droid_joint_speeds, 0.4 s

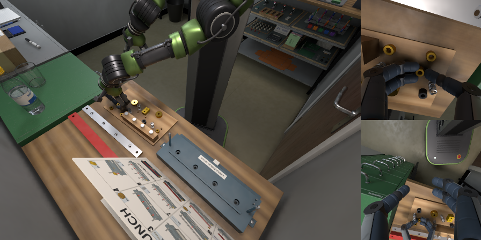R joints 1 -52 134 -41 -82 -88, 147 -295 103, 0 0 -100, -5 100 0, 42, tips 0 -30 146, 12 29 147, -12 29 146. L joints -58 31 43 36 -49 118, 350 -311 9, 0 0 -100, -21 -98 0, 8, tips 0 14 129, 12 -11 131, -12 -11 130. Torso joints 767. Base. Camera 733 97 604, -55 -17 -82, -33 95 2

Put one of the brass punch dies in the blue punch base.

[0.01, 0.00, 0.00, 0.00, 0.00, -0.01, 0.67, 0.000, 0.000, 0.000, 0.000, 0.000, 0.000, 0.000, 0.000, 0.000, 0.27, 0.08, 0.13, 0.19, -0.74, -0.76, 0.94, 0.000, 0.000, 0.000, 0.000, 0.000, 0.000, 0.000, 0.000, 0.000, 0.000, 0.000, 0.000, 0.000]
